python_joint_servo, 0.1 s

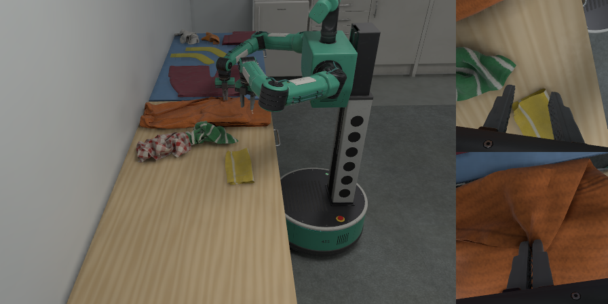R joints 75 47 -85 105 79 -87 -31, 563 -226 829, -1 0 -100, -100 1 1, 3. L joints 106 47 -98 127 -80 86 -41, 442 168 984, 1 0 -100, -87 50 -1, 41. Torso joints 576. Base. Camera 474 1891 1896, 3 -82 -57, -100 -2 -3
right.servo_j([1.307, 0.820, -1.479, 1.836, 1.373, -1.519, -0.549])
right.gripper.move(0.003)
left.servo_j([1.855, 0.817, -1.715, 2.218, -1.388, 1.502, -0.713])
left.gripper.move(0.041)
torso.move(0.576)
base.move(0.000, 0.000, 0.000)

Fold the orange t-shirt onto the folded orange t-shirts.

right.servo_j([1.340, 0.814, -1.455, 1.851, 1.403, -1.560, -0.529])
right.gripper.move(0.000)
